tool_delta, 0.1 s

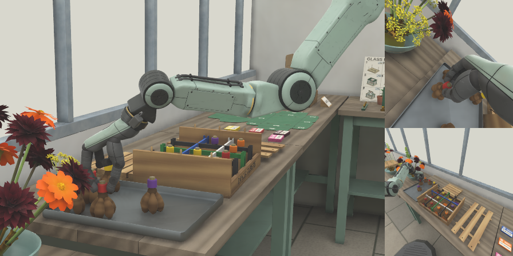R -203 380 1196, 0 100 0, -97 0 26, 16, tips 20 39 149, 30 75 150, 8 72 150, -13 49 72. Base. Camera 467, 0 20 98, 100 -1 0

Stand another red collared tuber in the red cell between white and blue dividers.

R500500486500500500485t500508498i500496499m500494498r500501497 B500500500
